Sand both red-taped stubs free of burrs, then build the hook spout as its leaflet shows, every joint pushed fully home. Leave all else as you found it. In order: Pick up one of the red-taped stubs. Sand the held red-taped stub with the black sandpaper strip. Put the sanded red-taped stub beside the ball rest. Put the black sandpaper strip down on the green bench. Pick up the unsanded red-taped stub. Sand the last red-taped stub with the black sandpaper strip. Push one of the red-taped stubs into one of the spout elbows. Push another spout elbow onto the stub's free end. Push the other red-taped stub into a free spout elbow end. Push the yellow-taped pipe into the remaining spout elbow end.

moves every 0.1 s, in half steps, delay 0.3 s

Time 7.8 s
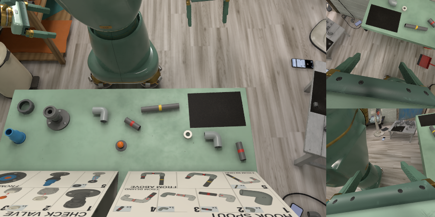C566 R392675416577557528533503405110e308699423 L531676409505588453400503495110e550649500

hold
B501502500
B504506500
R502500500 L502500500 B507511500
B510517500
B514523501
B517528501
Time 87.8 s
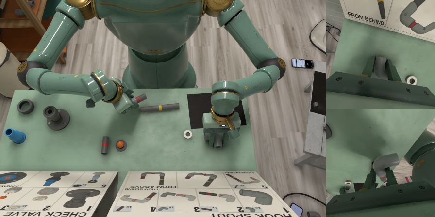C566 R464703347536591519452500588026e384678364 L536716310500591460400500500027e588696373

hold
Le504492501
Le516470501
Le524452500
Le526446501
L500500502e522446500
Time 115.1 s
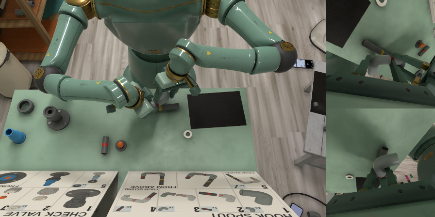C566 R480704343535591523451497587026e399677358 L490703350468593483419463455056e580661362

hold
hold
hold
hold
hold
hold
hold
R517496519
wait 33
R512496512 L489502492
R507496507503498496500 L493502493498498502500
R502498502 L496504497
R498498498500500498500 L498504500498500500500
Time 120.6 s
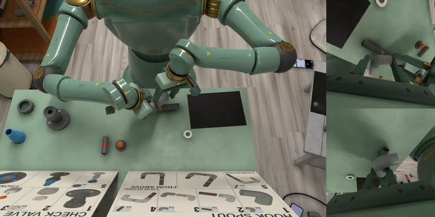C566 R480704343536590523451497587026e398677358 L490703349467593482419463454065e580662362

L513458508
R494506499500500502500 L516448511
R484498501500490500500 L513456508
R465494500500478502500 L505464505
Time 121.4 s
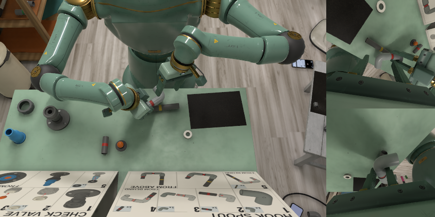C566 R474703343532590528438498579026e395674359 L493691351467593482419463455065e583653365

R447534498502464500500
R465544500502476500500 L500498500
R482540501500488500500
R494530501500496500518
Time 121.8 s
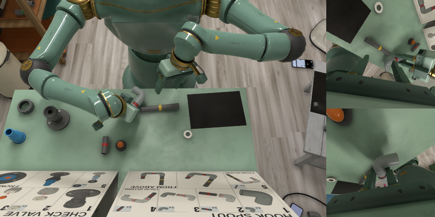C566 R460709342522590539416497554026e390670361 L493688351467593482419463455065e582652365

hold
hold
hold
R500500502
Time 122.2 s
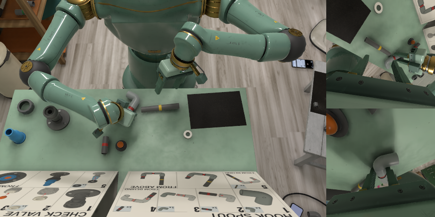C566 R459714342520590540414497551044e389673361 L493688351467593482419463455065e582652365

hold
hold
hold
R500482500 L487502506506496501495
R498464498498498500500 L470506509514490503491
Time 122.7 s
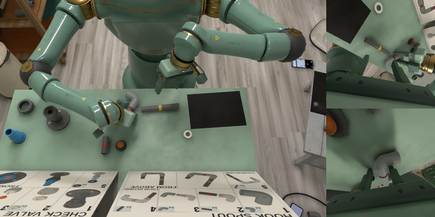C566 R459714342520590539414497551044e389673361 L493688351467593482419463455065e582652365

R490448488488494500500 L453508512522484504500
R480444474475488502500 L445508514526480505496
R471454460461482503500 L440508515528478503500
R464472451453476503500 L440510515528478503500
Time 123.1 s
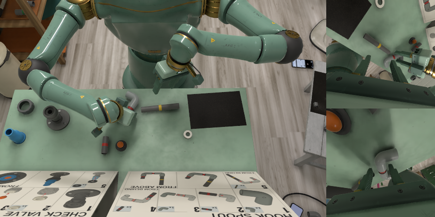C566 R458708341520591537413499549044e389669361 L488690352467594489422466447056e577651362

R459484446448472507500 L440512515530478502500
R459492446447472511500 L442516516530478502500
R461496446447472513500 L442522516529480499500
R463500446450472515500 L445528514527480499500
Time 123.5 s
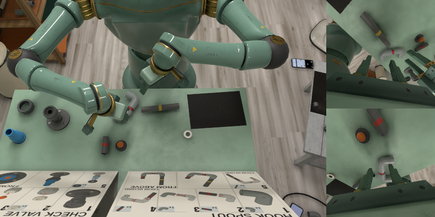C566 R451701331513599509406509533044e384660364 L475692355466594503433478429052e566651357

R464504453456476516500 L451532511523482498500
R471508460463480515500 L464534510518486499500
R479510470471484513500 L476530508512492500500
R486510479480490509500 L485524505506496499500
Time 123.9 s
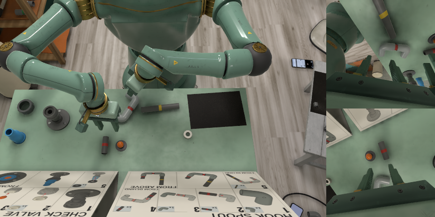C566 R442701320504597475401507512044e378658368 L463698358466592517444495417052e555654354

R492508490489494506500 L493514503502498500500
R494504497 L498506502
R498500500498500500500 L500502502
L500500502500500500500
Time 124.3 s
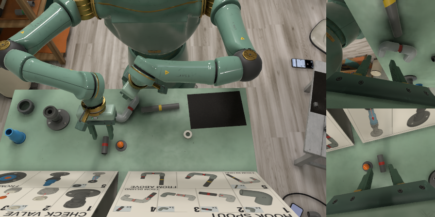C566 R439704315499592460400500502044e375659369 L460704359466591522447500415052e551658353

hold
hold
R502516502 L495518503500498500500
R502536502500502500500 L491538506500496500500
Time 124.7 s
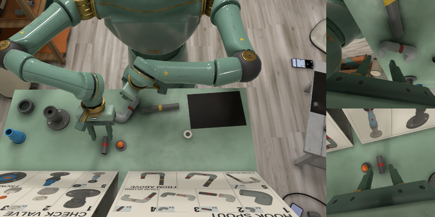C566 R438704315499591459400500502044e375659370 L459704359465591522448500415052e551658353

R502546502 L491548506500496500500
R502542502 L495544503
R502528502 L500530502
R500514502500500500460 L500516502500500500460
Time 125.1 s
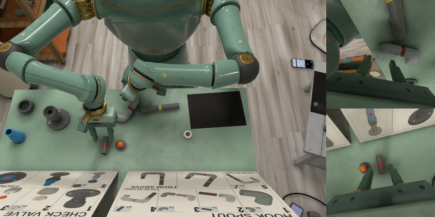C566 R438710315499592460400500503044e375662369 L458711360465591521449501414052e550662352

R500504502500500500460 L500506502500500500460
R500500502500500500460 L500502500500500500460
R500500500500500500480
hold
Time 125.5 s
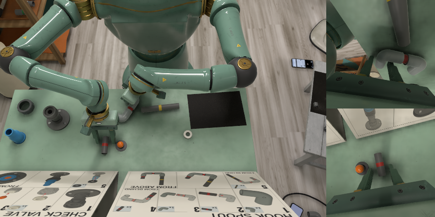C566 R439714315499592460400500503020e375665369 L458715360465591521449501414026e550665352

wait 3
R501482504500498500500 L500488502
R502466509502492502500 L502474498498496500500
R504458521506474503500 L517452483498476500500
R508460534509456504500 L533440465498456498500
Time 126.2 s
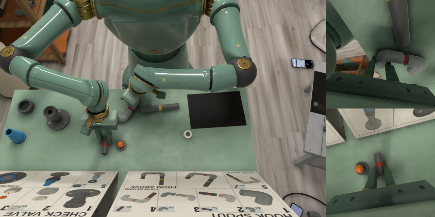C566 R439714315499592460400500503019e375664369 L458715360465591521449501414026e550665352

R511470541511448504500 L541450453500442500500
R513478541511446504500 L542470451500440500500
R513484541510444502500 L531494465500456500500
R511488541508444501500 L516506481500476500500
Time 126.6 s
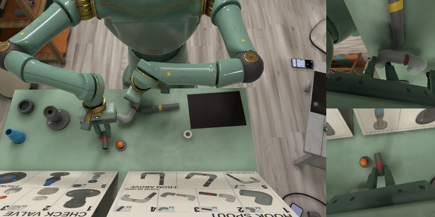C566 R440706320505593464402498481019e372659371 L462705355462592512470500405026e558655354

R509492540506444499500 L505506495
R511492541504444499500
R510494543505444497500
R512496543503444496500
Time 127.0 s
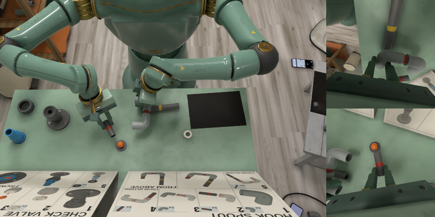C566 R442703328516595474418499443019e369659374 L468704348459591502497501400026e563653356

R511498541501444494500 L500500500
R511496541499444492500
R510498543498446489500
R510500543498448489500 L500498502498498500500
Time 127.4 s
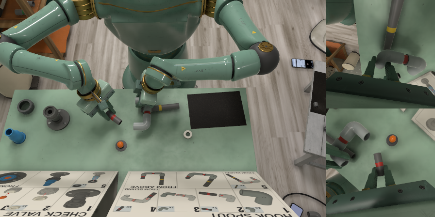C566 R445702337527595485448501415019e366660377 L468704348459591502497501400026e563654356

R512502537498454491500
R513502529496462491500
R517502517497478493500
R521500508
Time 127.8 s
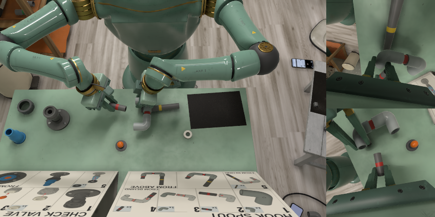C566 R447702345537593495484501401019e363662380 L468705348460591501498500400026e563653356

R518500501
hold
hold
R500498502
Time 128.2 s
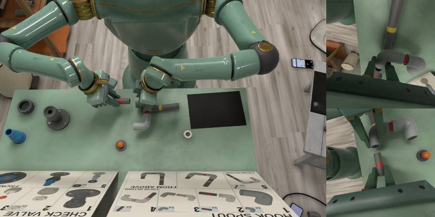C566 R451703348541591499498500400019e364663378 L468705348460591501498500400026e563653356

hold
hold
R506498501
R510498502500500498500
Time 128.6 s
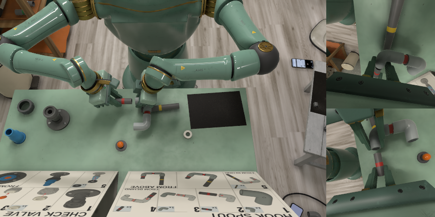C566 R451703348541591499497500400019e364663378 L468705348460591501498500400026e563653356

R512498502
R512500502
R514500501
R512498500
R510498502
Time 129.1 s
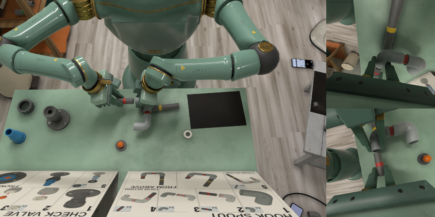C566 R453703348542591499497500400019e366663377 L468705348460591501498500400026e563653356

R510498502
hold
hold
hold
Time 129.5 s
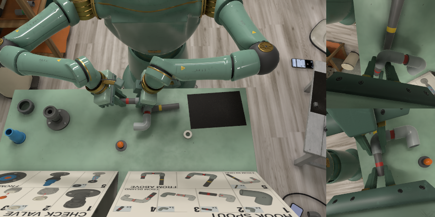C566 R456703348542591499497500400019e367663375 L468705348460591501498500400026e563653356

R502498502 L500500502
R504498501 L498500502
R506498501 L493498503
R508498501 L491498502500500502500
R508498501498500498500 L491498504
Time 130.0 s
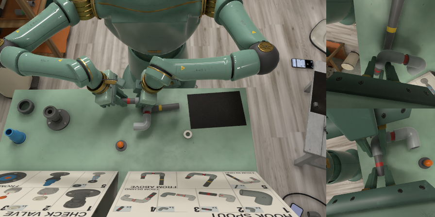C566 R457703348542591499497500400019e368663375 L468705348460591501498500400026e562653356

R510498502 L491498506502500502500
R512498502498498498500 L486498508
R516498503 L484498507501502504500
R516498501497498495500 L482498507
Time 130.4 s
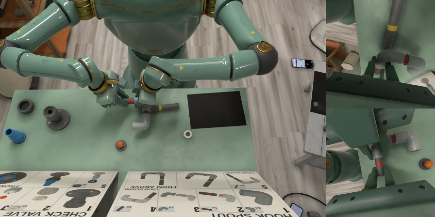C566 R457703348542591499497500400019e368663374 L467705348459591501498500400026e562653355

R518498501 L480496507
R518498501 L480496509
hold
hold
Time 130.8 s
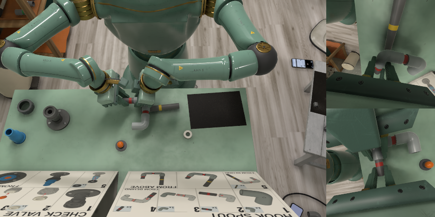C566 R458703348541591499498500400019e369663374 L466705349460592501498501400026e561653355

L480498507
hold
hold
hold
hold
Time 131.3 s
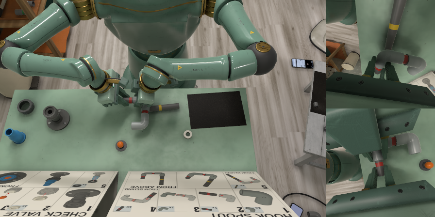C566 R458703348541591499498500400019e369663374 L466705349460592501498500400026e561653355

hold
hold
hold
R518498499
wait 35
L482498507
hold
hold
hold
hold
hold
R518498501
L482498507
hold
hold
hold
L480498507
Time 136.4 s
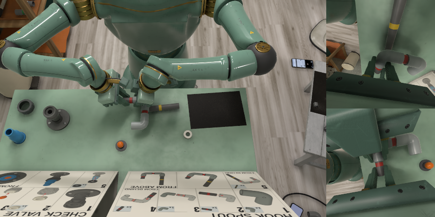C566 R458703348541591499498500400019e369663373 L466705349460592501498500400026e561653355

hold
hold
hold
hold
hold
R518500499
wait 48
R518498499 L480498507
hold
hold
hold
hold
hold
hold
hold
hold
hold
hold
hold
hold
hold
hold
hold
hold
hold
hold
hold
R514500501 L487498504
R508500499499500496500 L492498501499500504500
R504500499 L496500499
R500500500500502498500 L500500498500500502500
R498500500 L502500498
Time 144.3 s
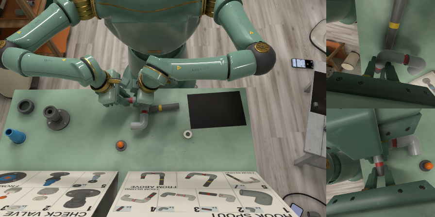C566 R459703348541591499498500400019e370663373 L466704349460592501498500400026e560653355

L504500499
L504498499
hold
hold
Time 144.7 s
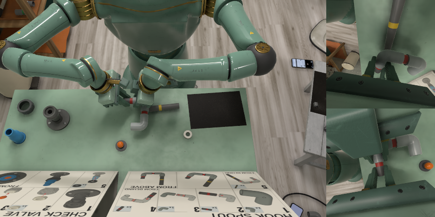C566 R459703348541591499497500400019e369663373 L465705348459591501497500400026e561654355

hold
R498498502 L502498500
R500498502500500500518 L500498502
hold
hold
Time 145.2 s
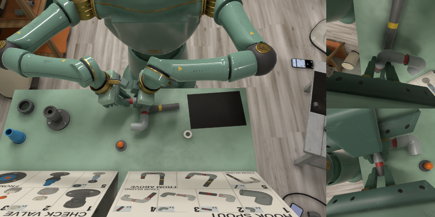C566 R459703348542591499497500400019e369663373 L466705348459591501498500400026e561654355

hold
R500498502 L504498499
R496490501 L523498484
R491480502 L549498466
R486462501 L575504447498500498500
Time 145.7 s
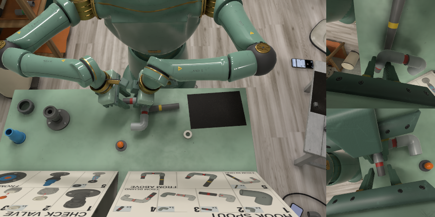C566 R459703348542591499497500400037e369663373 L466705348459591501498500400026e561654355

R483450503 L590512431498500498500
R487452502500498502500 L578530443
R493462503501498504500 L551544465
R498480502 L523542484
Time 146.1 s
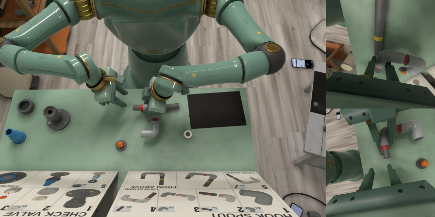C566 R456696348542591498497500400037e368660375 L480706338460592501497500400026e572657358

L507530495498500500518
L502516500
hold
R502498502
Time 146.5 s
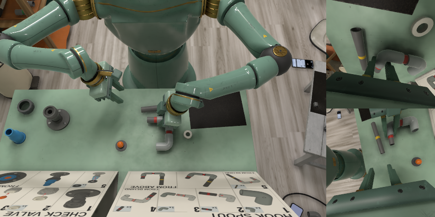C566 R455691348540591499498500400037e368657375 L487714333460592501497500400035e576663360

hold
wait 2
R522502500498498500503 L500484502
R549506499498496500506 L498468500500500500503
R578510498500494500500 L501454486
